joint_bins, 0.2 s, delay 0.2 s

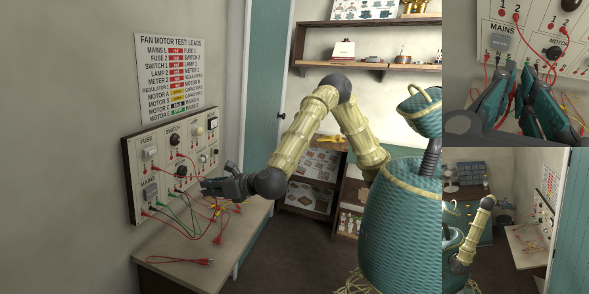R joints 146 -10 52 93 -96 -78 -61, 776 181 1082, 84 -41 -36, -44 -90 -2, 10. Torso joints 421. Base. Camera 617 921 1500, 15 -93 -34, -99 -17 2

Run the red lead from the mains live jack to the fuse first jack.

119 131 121 111 120 142 114 0 128 128 128 128
